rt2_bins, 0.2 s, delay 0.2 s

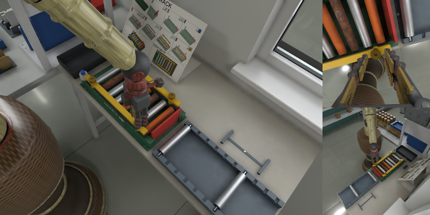R 395 -328 940, -1 1 -100, -42 -91 0, 42. Camera 58 -618 1694, 48 27 -84, 57 -82 6

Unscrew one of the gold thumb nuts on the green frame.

0 128 127 124 128 128 128 174
